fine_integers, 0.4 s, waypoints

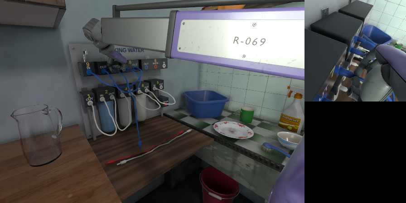R 835 73 385, 41 -1 -91, -2 -100 0, 0, tips 17 39 102, 19 56 103, 7 32 74, -8 29 69, -17 31 61. Base. Camera 128 370 462, 77 -56 -31, -60 -80 -3
83501,7283,38462,30683,-250,6578,0,1735,3904,10226,1946,5571,10268,697,3237,7362,-836,2928,6861,-1744,3074,6063,0,0,0

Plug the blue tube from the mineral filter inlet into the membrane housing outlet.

83369,7254,38497,30686,-257,6590,927,1792,2664,10491,1717,6775,10501,598,3466,8296,-854,3158,7798,-1757,3251,6921,-2,1,0
